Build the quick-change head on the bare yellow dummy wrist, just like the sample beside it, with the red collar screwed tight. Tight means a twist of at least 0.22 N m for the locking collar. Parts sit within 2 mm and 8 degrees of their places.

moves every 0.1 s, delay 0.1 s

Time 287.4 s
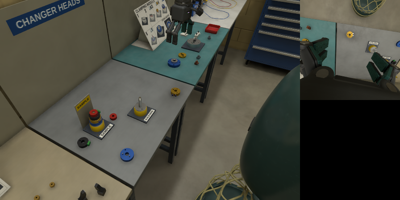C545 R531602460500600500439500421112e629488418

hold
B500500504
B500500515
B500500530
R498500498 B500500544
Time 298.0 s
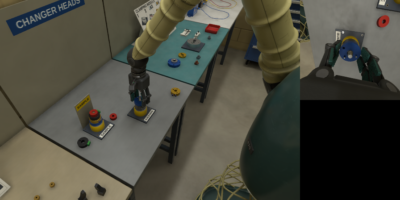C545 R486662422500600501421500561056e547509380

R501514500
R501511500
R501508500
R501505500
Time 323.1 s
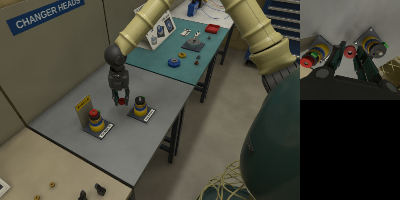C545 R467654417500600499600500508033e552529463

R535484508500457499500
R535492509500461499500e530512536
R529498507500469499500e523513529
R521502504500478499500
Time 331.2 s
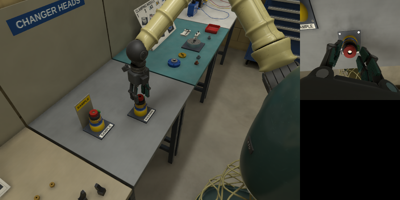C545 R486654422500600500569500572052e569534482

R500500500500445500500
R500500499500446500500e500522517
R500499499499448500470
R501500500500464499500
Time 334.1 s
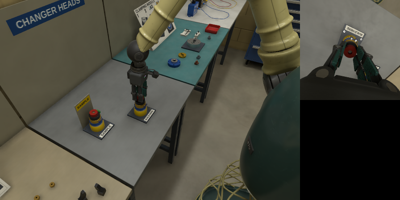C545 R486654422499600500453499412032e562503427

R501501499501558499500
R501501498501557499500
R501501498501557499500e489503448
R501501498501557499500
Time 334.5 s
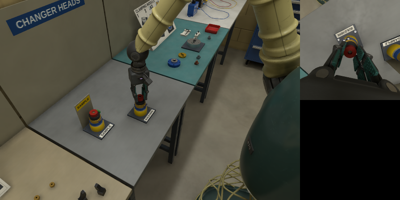C545 R486654422499600500403499477032e558501405

R501501498501557499500
R500501498501541499500
R500501498500518499500
hold
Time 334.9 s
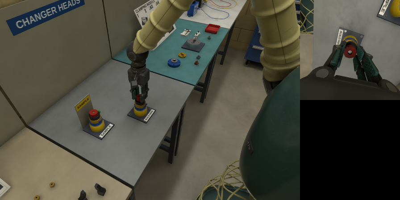C545 R486654422500600501414499551032e554504386

hold
R500501498500498500520
R500501498500493500500
R501501499499474499500
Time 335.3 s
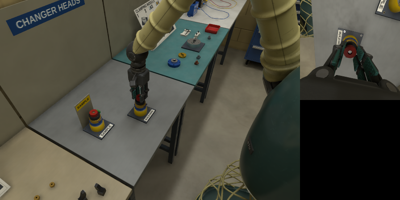C545 R486654422500600501416499554034e553504385

R501500501499454499500e509492544
R500499501499445500500
R500499501500443501500
R500499499500443500500
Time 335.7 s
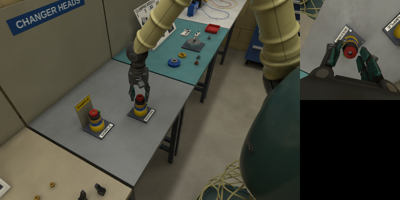C545 R486655422500600500400500500052e556502399

R500500499500443500500
R500500500499443500500e509504552
R501500500499443500500
R500500500500444500500
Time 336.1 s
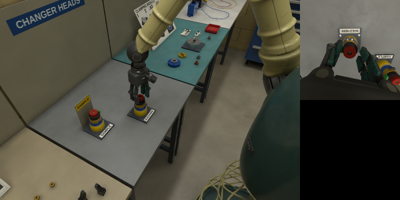C545 R486654422499600500435500424052e560502420

R500500499500444500500e507513551
R500500499500443500500
R500500500499443500500
R500500500500444500500
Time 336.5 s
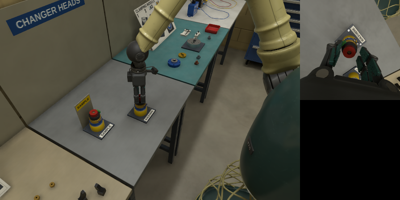C545 R486654422499600500514500401052e564507441

R500500499500444500500e506525548
R500500499500443500500
R500500500499443500500
R500500500499444500500
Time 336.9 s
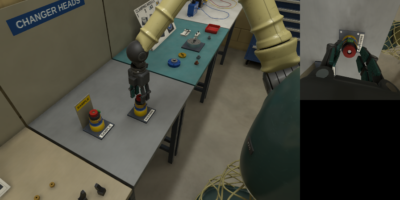C545 R486655421500600500577500437052e567517462

R500500499500444500500e503530537
R500500499500443500500
R500500500500443500500
R500500500500443500500
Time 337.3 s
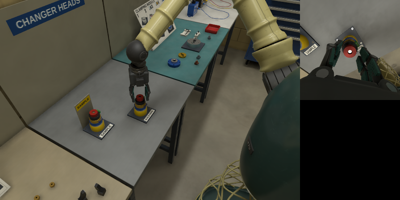C545 R486654422500600500596500527052e568530478

R500500499500443500500e501527524
R501500499499444500500
R500500500499446500500
R500500500500446500500e499521515
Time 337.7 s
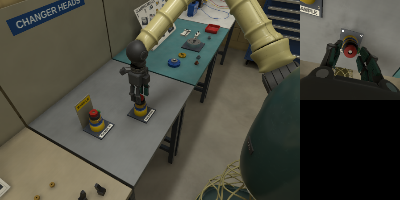C545 R486654422500600500544500590052e569541488

R500500498500447500470
R500500499500464500500
R500500500500486500500
hold
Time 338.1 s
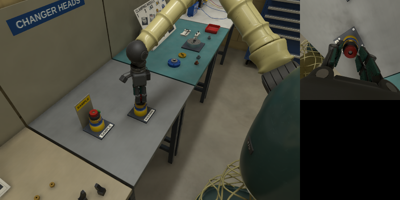C545 R486655422500600500475500597036e569548493

R500500498500500500500
hold
hold
R500500498500523500500e499494496
R500500498500545500500
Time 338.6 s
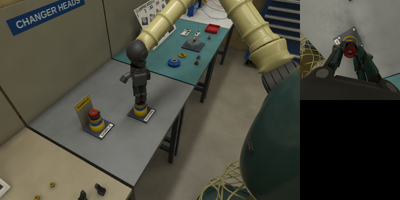C545 R486655422500600500473500596033e569548493

R500500498500554500500
R500500498500555500500e500480484
R500500498500556500500
R500500498500555500500e499478481
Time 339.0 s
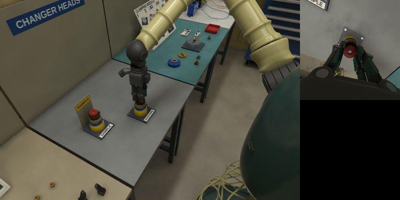C545 R486655422500600500544500590033e569541488

R500500498500556500500
R500500498500557500500
R500500498501557500500e497473471
R500500498501558500500
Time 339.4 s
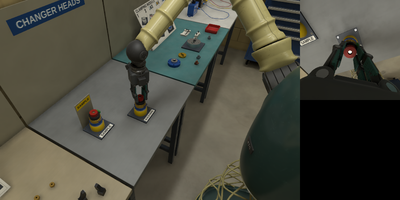C545 R486655422500600499596500529033e568530478

R501500498500558500500
R501500498500557500500
R501500498501557499500e494473457
R501500499501558499500
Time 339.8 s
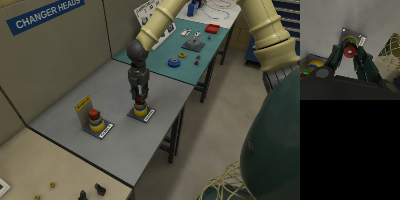C545 R486655422499600499585500447033e567518463

R501500499500558499500
R501500499500558500500
R501500499501558499500
R501500499501557499500e491485449
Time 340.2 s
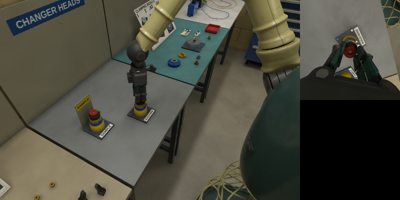C545 R486655422499600499515499401033e564508443

R501500499501557499500
R501500499501558500500
R501500499501558500500
R501500499501557499500
